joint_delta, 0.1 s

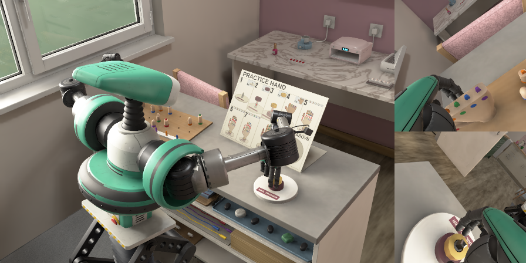R joints 108 30 -115 78 -66 108 15, 476 -206 48, 0 2 -100, -88 -48 -1, 52, tips 15 13 124, 24 80 125, 6 80 125, -10 40 66, -22 39 59. L joints 83 87 -74 60 97 -55 -17, 478 696 100, -1 2 -100, -98 -22 1, 59, tips 14 -10 124, 24 -83 125, 6 -84 125, -10 -40 66, -21 -39 59. Torso joints 239. Base. Camera -523 -998 1037, 54 66 -52, 75 -65 -5

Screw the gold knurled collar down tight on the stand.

R538496470599380486316499t500500500i500500500m500500500r500500500l501501500 L500500500501500499501501t500500500i500500500m500499500r500500500l500500500 B500500500
